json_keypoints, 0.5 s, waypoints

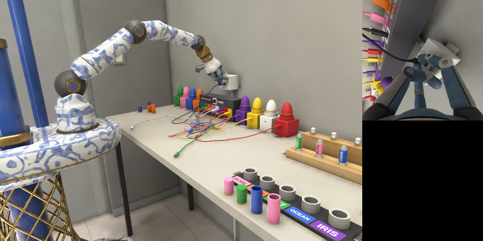R 806 33 184, 57 0 -82, 82 0 57, 21, tips 0 28 103, 11 -9 141, -9 -8 141. Base. Camera -63 -1060 360, 47 85 -26, 86 -50 -7
{"arm": {"points": [737.5, 33.3, 282.7, 789.0, 33.1, 172.5, 822.4, 33.0, 195.5], "thumb": [0.0, 28.1, 102.8], "index": [10.8, -9.3, 140.7], "middle": [-9.3, -8.3, 141.1]}, "base": [0.0, 0.0, 0.000]}

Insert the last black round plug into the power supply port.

{"arm": {"points": [739.8, 19.0, 280.3, 793.6, 33.4, 172.3, 825.1, 30.0, 194.5], "index": [-11.4, -3.4, 130.6], "middle": [11.1, -4.9, 131.1]}, "base": [-0.1, 0.0, 0.000]}
